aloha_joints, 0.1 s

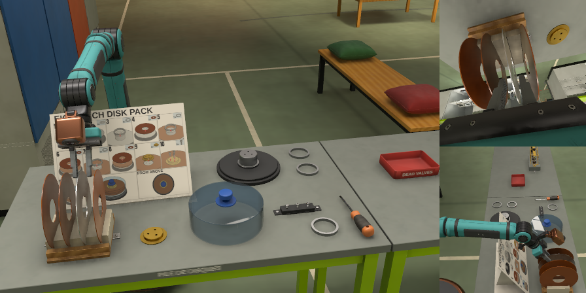R joints -15 5 89 2 51 -4, 807 203 188, 54 17 -83, -31 95 0, 26. Base. Camera 1765 792 814, -86 -18 -47, -19 98 -3
[-0.257, 0.083, 1.558, 0.037, 0.898, -0.073, 0.23, 0.000, 0.000, 0.000]

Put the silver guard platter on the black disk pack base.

[-0.255, 0.082, 1.559, 0.046, 0.895, -0.077, 0.00, 0.000, 0.000, 0.000]
